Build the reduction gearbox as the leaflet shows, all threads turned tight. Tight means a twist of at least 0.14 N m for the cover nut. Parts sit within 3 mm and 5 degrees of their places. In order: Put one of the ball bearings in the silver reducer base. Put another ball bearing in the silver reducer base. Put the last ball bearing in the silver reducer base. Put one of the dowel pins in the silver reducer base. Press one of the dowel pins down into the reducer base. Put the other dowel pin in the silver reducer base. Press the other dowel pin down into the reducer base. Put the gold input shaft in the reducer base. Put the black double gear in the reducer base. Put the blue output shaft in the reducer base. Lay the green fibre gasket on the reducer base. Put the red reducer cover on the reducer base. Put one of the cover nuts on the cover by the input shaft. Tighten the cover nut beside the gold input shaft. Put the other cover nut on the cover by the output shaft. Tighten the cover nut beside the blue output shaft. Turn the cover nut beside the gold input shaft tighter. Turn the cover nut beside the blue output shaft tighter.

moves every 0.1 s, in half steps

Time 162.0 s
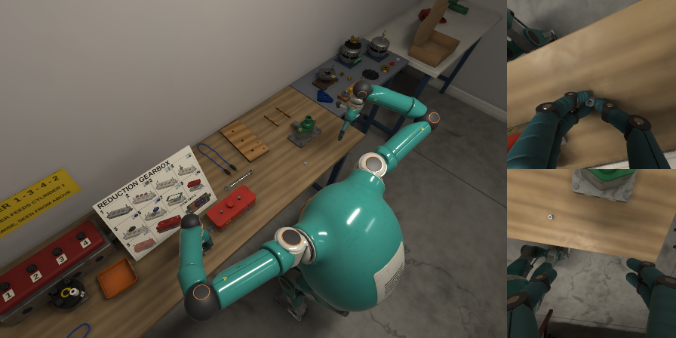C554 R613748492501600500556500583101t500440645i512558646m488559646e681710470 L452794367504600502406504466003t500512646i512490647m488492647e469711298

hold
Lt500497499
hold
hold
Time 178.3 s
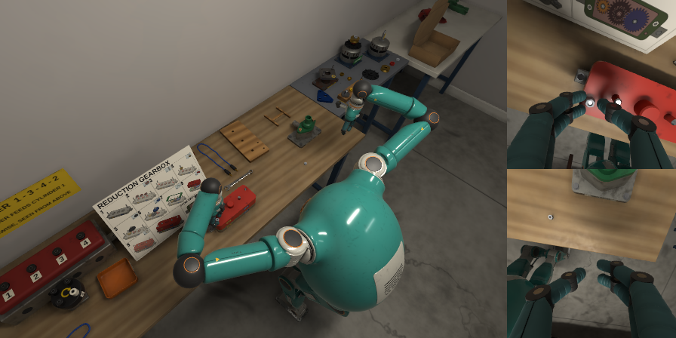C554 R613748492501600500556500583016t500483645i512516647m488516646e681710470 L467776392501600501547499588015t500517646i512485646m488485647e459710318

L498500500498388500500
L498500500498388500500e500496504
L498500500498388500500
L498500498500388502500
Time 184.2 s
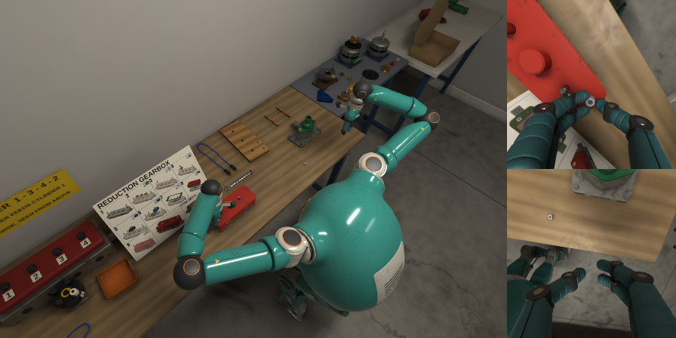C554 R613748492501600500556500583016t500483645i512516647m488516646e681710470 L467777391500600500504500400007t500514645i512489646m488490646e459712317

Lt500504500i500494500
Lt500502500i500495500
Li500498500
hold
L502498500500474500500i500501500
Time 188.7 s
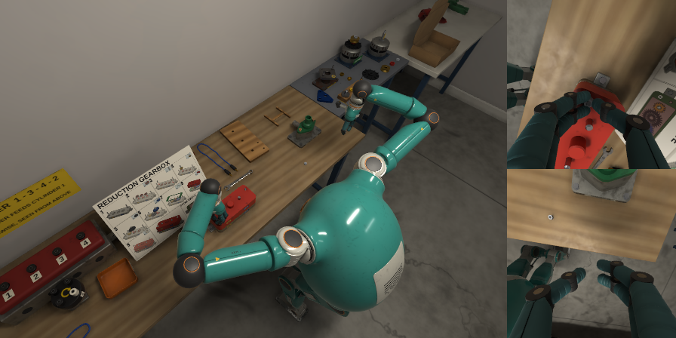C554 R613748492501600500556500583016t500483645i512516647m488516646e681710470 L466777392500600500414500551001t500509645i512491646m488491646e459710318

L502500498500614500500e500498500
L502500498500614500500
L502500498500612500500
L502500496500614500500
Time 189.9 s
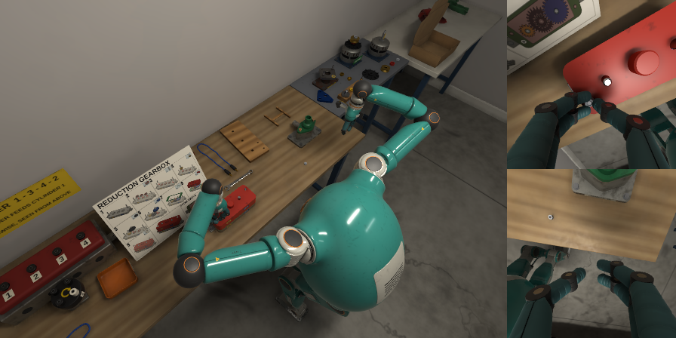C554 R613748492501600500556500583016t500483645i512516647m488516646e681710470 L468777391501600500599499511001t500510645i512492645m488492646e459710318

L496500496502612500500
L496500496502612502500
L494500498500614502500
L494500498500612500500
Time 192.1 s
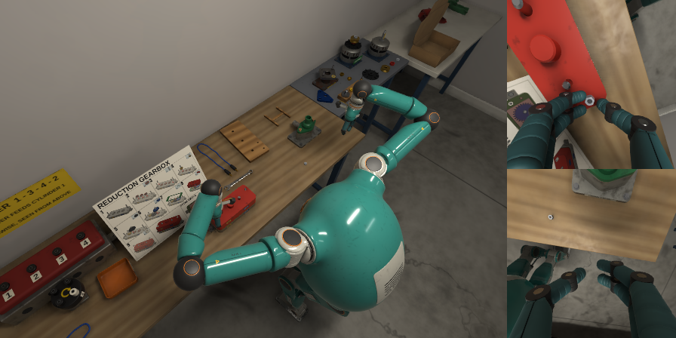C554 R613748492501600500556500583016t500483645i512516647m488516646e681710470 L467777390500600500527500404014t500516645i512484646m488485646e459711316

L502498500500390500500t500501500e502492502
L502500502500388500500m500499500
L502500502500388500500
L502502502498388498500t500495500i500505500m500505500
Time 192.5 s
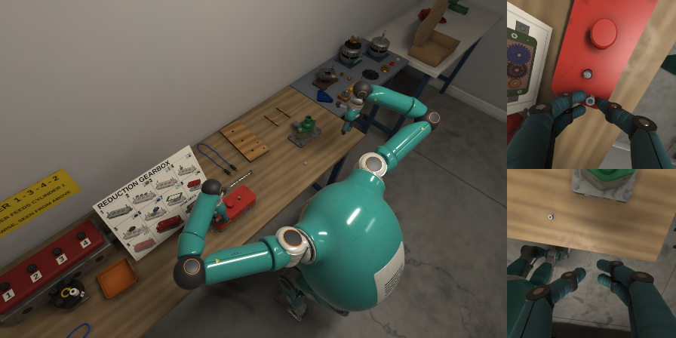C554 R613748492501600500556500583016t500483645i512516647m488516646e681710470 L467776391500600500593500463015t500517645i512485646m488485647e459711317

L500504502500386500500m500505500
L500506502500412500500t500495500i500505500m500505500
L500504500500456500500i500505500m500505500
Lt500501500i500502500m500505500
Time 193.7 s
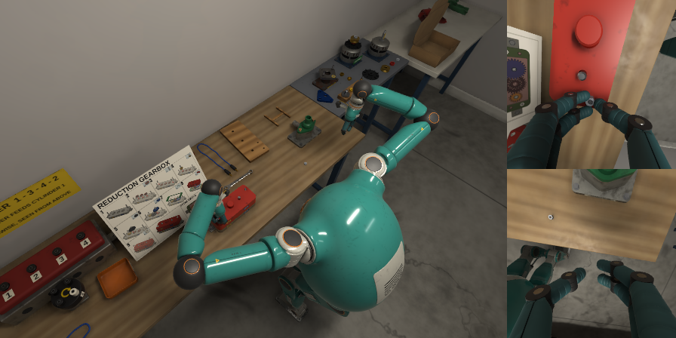C554 R613748492501600500556500583016t500483645i512516647m488516646e681710470 L467777391500600500572500431002t500512645i512490647m488495645e459711317

L498500498502606500500t500492496i500509496
L498500498500608500500t500492497
L498500500500584500500e500496502
L500502500500542500500i500511495
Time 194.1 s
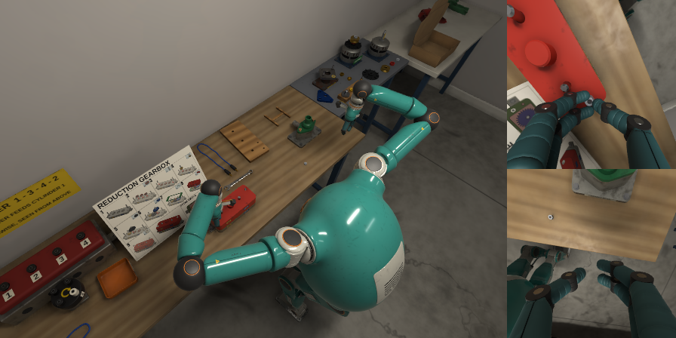C554 R613748492501600500556500583016t500483645i512516647m488516646e681710470 L467777390500600501514501401000t500509644i512490646m488497644e459711316

L500502500t500495498i500507497
Lt500498499i500503499m500498501
hold
R486506496500496500500 Lt500499499i500501500m500497501
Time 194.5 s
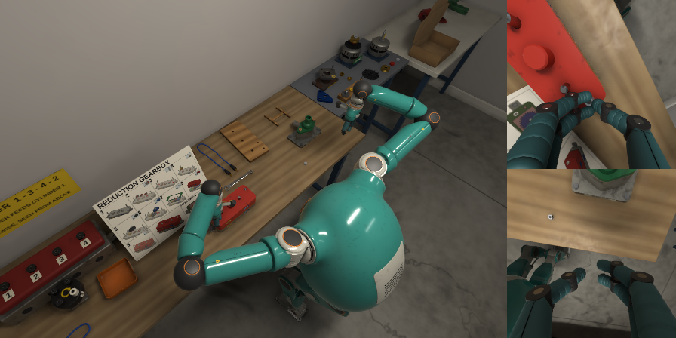C554 R612748492501600500556500583016t500483645i512516647m488516646e681710470 L467777390500600501512501401000t500509644i512492645m488497644e459711316

R464518489500490500500 L500502500t500502500i500498500m500493502
R442532481500482500500 L500496500t500506501i500493501m500489502
R428540475502472500500 L498488500t500508501i500492501m500487502
R427542473502464500500 L498472500500494500500t500506501i500492501m500488502
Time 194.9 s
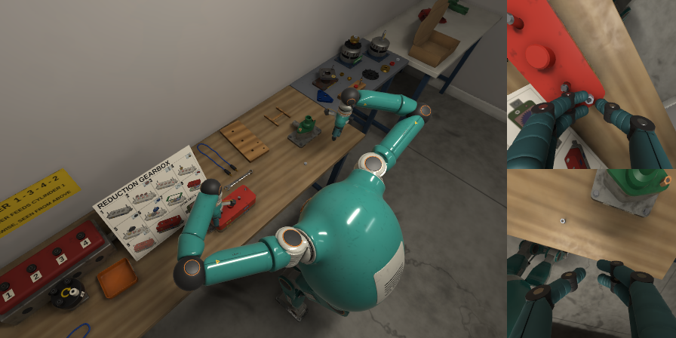C554 R600755487501600501542499591016t500483645i512516647m488516646e674708477 L467775390500600500513500401012t500515645i512486646m488487646e459711316

R434540475502462500500 L500452496500486500500i500496501m500494502
R440540479502462500500 L500438482500466500500i500499500m500498500
R442540479502462500500 L497434462500444500500m500501500
R444540479502462502500 L495440444500428500500
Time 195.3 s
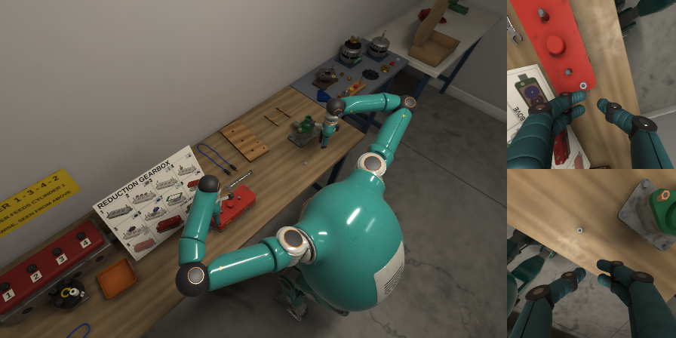C554 R586764483502600502514498599016t500483645i512516647m488516646e662707488 L467762385500600501542501409016t500517645i512484646m488484646e462708311

R446544479502462502500 L497452436498422500500
R448552481502462502500 L497464434498422498500
R446564483502462502500 L497470434500422498500
R456570485502466502500e445516529 L495470428500422500500e545508437
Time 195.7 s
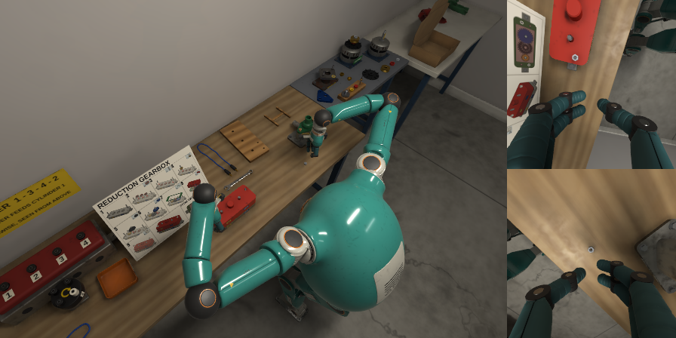C554 R575776479500600503486497599016t500483645i512516647m488516646e649710496 L466754370500600501585500448016t500517645i512484646m488484646e470707298

R474568491502476502500 L494470422498424500500
R488558496502486502500 L497474424498434500500
R496546498500494500500 L497480434498454500500
R500528500500498500500 L497486454500474500500
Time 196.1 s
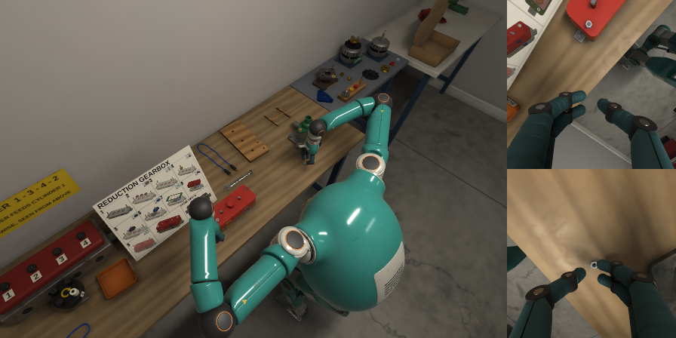C554 R573787478499600504477496597016t500483645i512516647m488516646e642714499 L465749356500600501599500485016t500517645i512484646m488484646e480710286

R500512502 L498494480
hold
hold
hold
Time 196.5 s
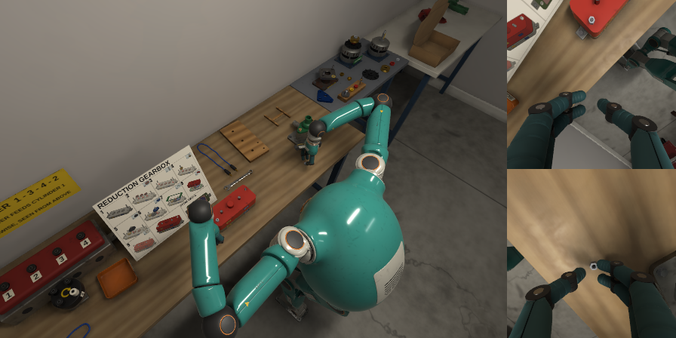C554 R573789478499600504477496597016t500483645i512516647m488516646e642715499 L465748354500600501599500489016t500517645i512484646m488484646e482710284

L500500500
R500498500500498500500
R500502500500484500500
R502504502500470500500
R502506502502464500500
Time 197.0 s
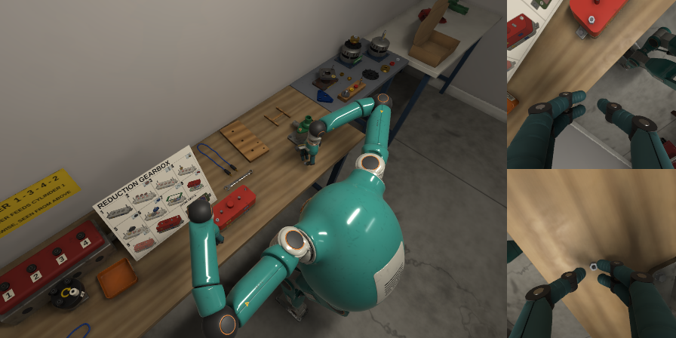C554 R573789478499600504466496594016t500483645i512516647m488516646e643715499 L465748354500600501599500489016t500517645i512484646m488484646e482710284

R502504502502462500500
R502506502500462500500
R502506502500462500500
R502504502500462500500
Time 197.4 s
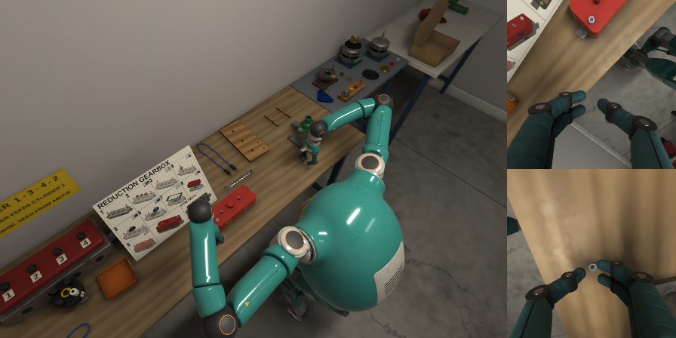C554 R573790479498600504441496581016t500483645i512516647m488516646e644716499 L465748354500600501599500489016t500517645i512484646m488484646e482710284

R502504502500462500500
R502506502500462500500
R500506502500462500500e502492498
R500506502500466500500
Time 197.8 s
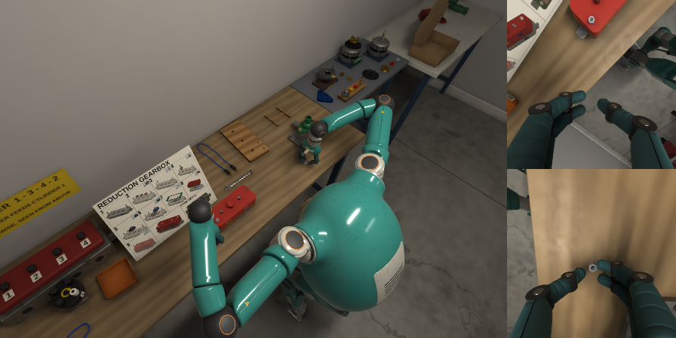C554 R573791479497600503421496561016t500483645i512516647m488516646e645715498 L465748354500600501599500489016t500517645i512484646m488484646e482710284

R500508502502470502500
R502518502500482500500
R502522500500494500500
R500516500
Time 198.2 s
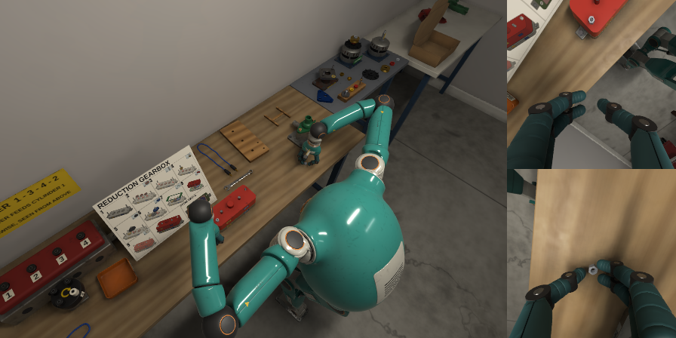C554 R574795479496600502413496549016t500483645i512516647m488516646e645716499 L465748354500600501599500489016t500517645i512484646m488484646e482711284

hold
Rt500503501i500495500m500497501
Rm500496501
Rt500504501i500494500m500495500
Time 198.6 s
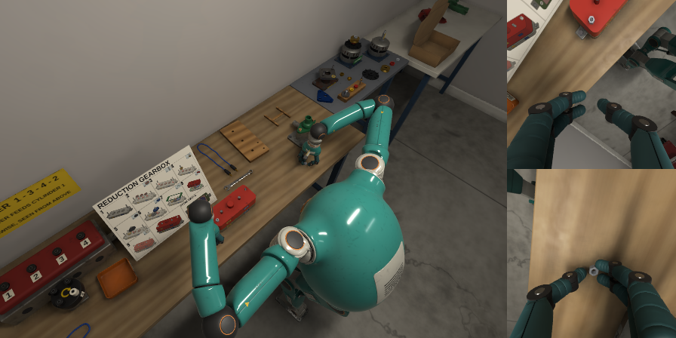C554 R574795479497600502413496549012t500485645i512513647m488514647e645716499 L465748354500600501599500489016t500517645i512484646m488484646e482711284

Rt500505500i500494500m500494500
Rt500505500i500494500m500494500
Rt500506500i500494500m500494500
Rt500502499i500498499m500498499
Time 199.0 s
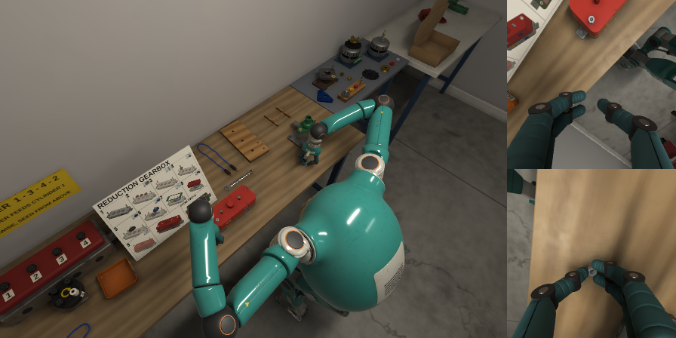C554 R574795479497600502413496549004t500487646i512508648m488509648e645716499 L465748354500600501599500489016t500517645i512484646m488484646e482711284

Rt500504498i500497498m500498498
hold
Rt500506498i500495498m500497499
Rt500505499
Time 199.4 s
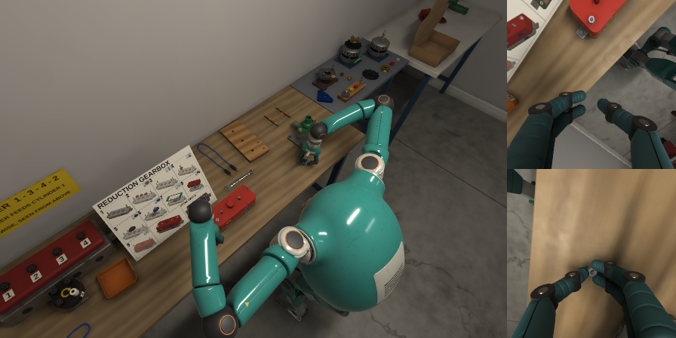C554 R574795479497600502413496549003t500488645i512508647m488508646e645716499 L465748354500600501599500489016t500517645i512484646m488484646e482711284

hold
hold
Lm500499500
Lt500508503i500492503m500491503
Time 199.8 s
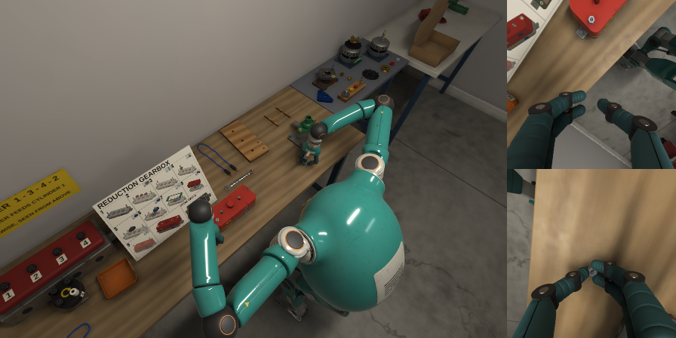C554 R574795479497600502413496549003t500488646i512507647m488508647e645716499 L465748354500600501599500489016t500517645i512484646m488484646e482711284

Lt500526506i500473506m500473506
Lt500543504i500459503m500459503
Lt500548497i500452497m500452497
Li500465495
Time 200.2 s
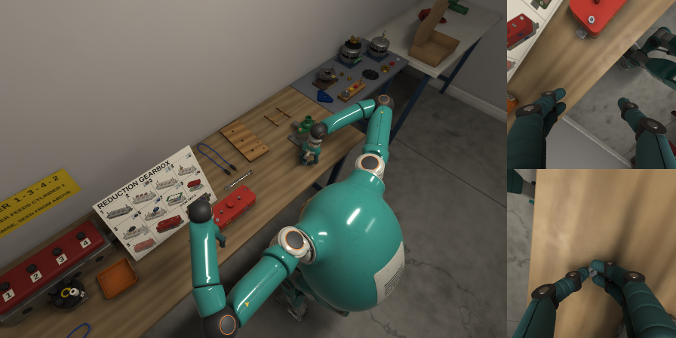C554 R574795479497600502413496549003t500488646i512507647m488508647e645716499 L465748354500600501599500489094t500557651i512446651m488445651e482711284

Lt500519495i500480495
hold
Li500498499
R500502500 Lt500496500i500503500m500503500
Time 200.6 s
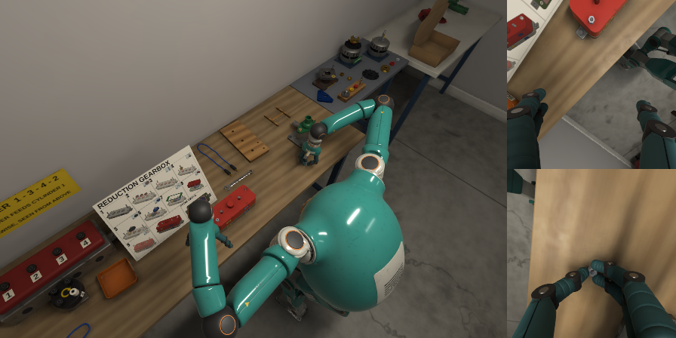C554 R574795479497600502413496549003t500488646i512507647m488508647e645716499 L465748354500600501599500489126t500576646i512426647m488427647e482711284

R498490500 Lt500488500i500512500m500511500
R496472500
R488454492500496500500 Lt500490499i500510499m500510499
R476442482500492500500 Lt500493499i500510499m500509499
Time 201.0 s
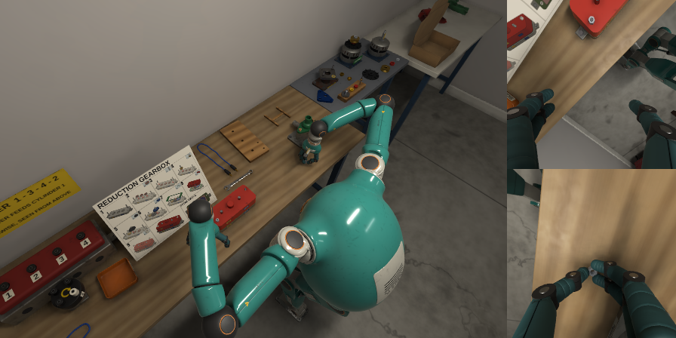C554 R573789479496600502412496548003t500488646i512507647m488508647e645715498 L465748354500600501599500489107t500563646i512439647m488439647e482711284

R449444467500486500500 Lt500494500i500511500m500510500
R427450453500480500500 Lt500494500i500512500m500511500
R415458446500474500500e388486516 Lt500493500i500513498m500512500
R411462444500470500500 Lt500492500i500512494m500511496
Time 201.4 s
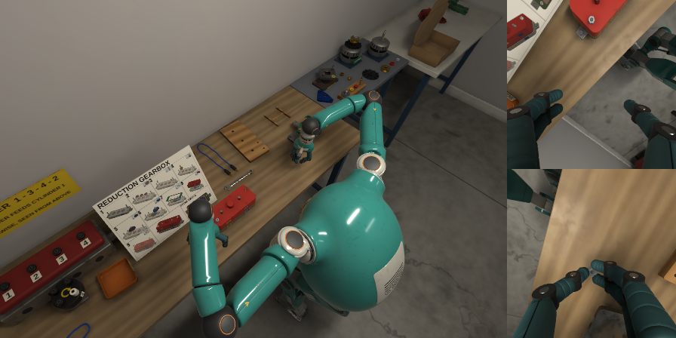C554 R559778470496600502406495535003t500488646i512507647m488508647e628712502 L465748354500600501599500489086t500555646i512453646m488452647e482711284

R411466442500468500500 Lt500492500i500513487m500511490
R411470442498466500500 Lt500492499i500512486m500513484
R409474442500464500500 Lt500491496i500511491m500511488
R409476442500464502500e391490474 Lt500491492i500510496m500511493
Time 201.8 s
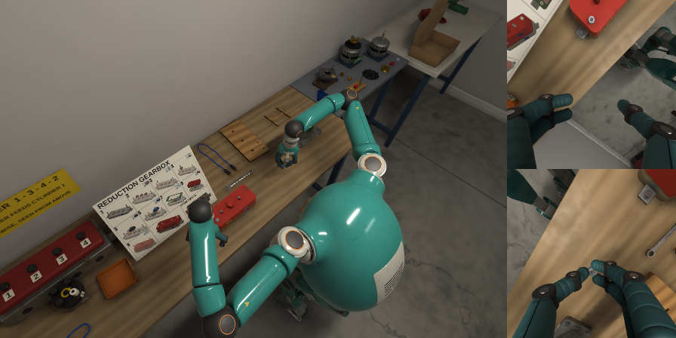C554 R542772459496600501401496514003t500488646i512507647m488508647e602711500 L465748354500600501599500489062t500547645i512468633m488467635e482711284

R409478442500466502500e397488466 Lt500490488i500509499m500510498
R409478442500466500500e399494460 Lt500489487i500506499m500506499
R409480440500466500500e401496452 Lt500490492i500506500m500505500
R409482442500470502500 Lt500492496i500504500m500505500
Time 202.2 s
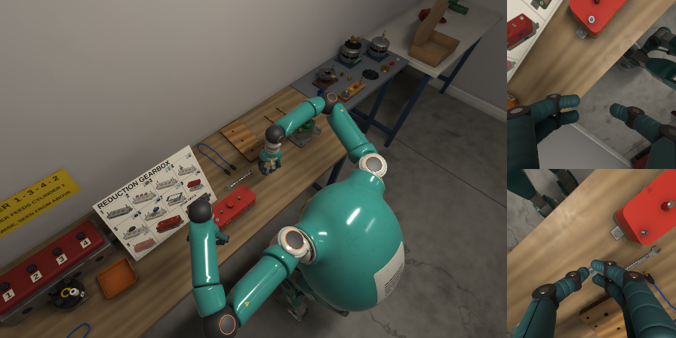C554 R519767445497600500401497485003t500488646i512507647m488508647e580709491 L465748354500600501599500489037t500531630i512478631m488477631e482711284

R407488442500474502500 Lt500494499i500503500
R411494444500478502500 Lt500495500
R427506453500484502500 Lm500500499
R445520465498488502500 Lt500496499i500502499m500501499
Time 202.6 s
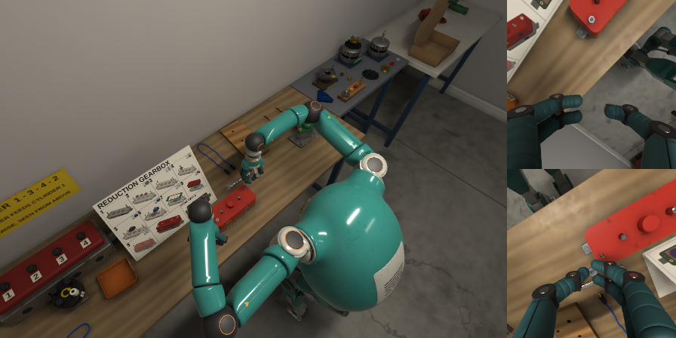C554 R501766433497600499405497469003t500488646i512507647m488508647e563710479 L465748354500600501599500489027t500525630i512481631m488481630e482711284

R472528483 Lt500497500i500500499m500501500
R492530496 Lt500499499i500501499
R500520502 Lt500498499i500502499m500503499
Lt500499500i500500501m500501500
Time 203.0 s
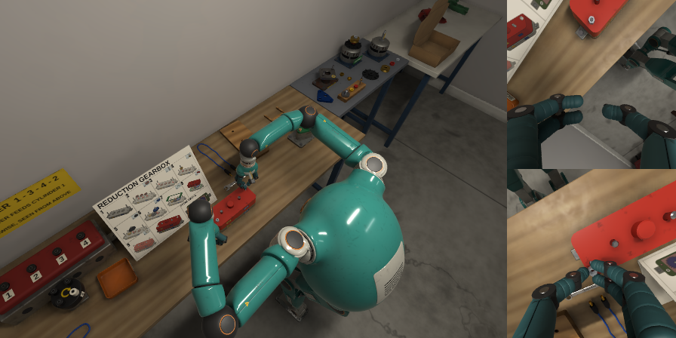C554 R497771431496600498406496466003t500488646i512507647m488508647e560714477 L465748354500600501599500489024t500522629i512482630m488482630e482711284

Lt500498501i500499501m500499501
Lm500498501
R500502500
R500514502
R500524502
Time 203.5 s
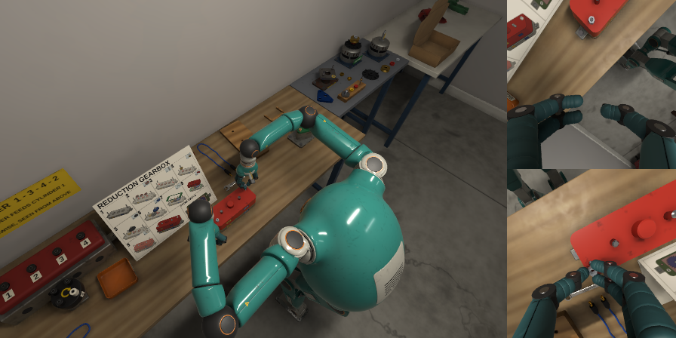C554 R497773431496600498406495467003t500488646i512507647m488508647e560714477 L465748354500600501599500489022t500520630i512481631m488481631e482711284

R502524500
R502518500e496504498
R500516500502500500500e498500498
R500514500
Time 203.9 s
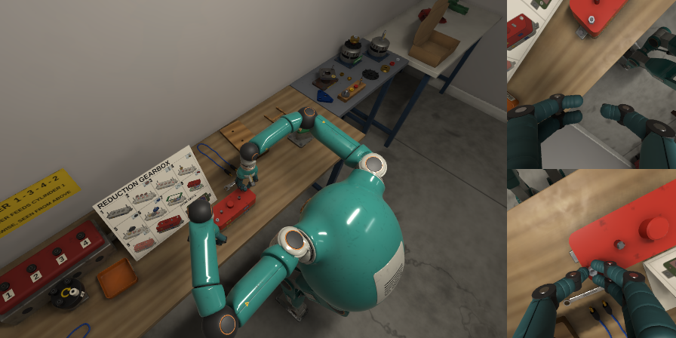C554 R497777431496600499406496466002t500488646i512507647m488508647e559716477 L465748354500600501599500489022t500520630i512481631m488481631e482711284

R500508500t500505498i500496499
hold
hold
R500502500500548494500t500507497i500493498m500495499
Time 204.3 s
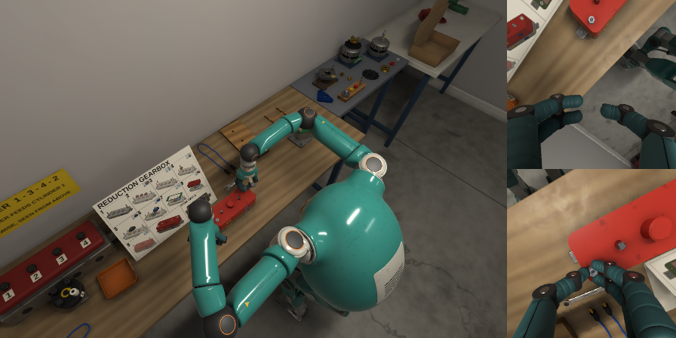C554 R497778431496600499405496470002t500489646i512507647m488508647e559716477 L465748354500600501599500489022t500520630i512481631m488481631e482711284

R500500500500596490500t500510496i500492497m500493498
R500500498500618490500
R500502498498620494500i500492496m500493497e498484492
R500502500498618498500
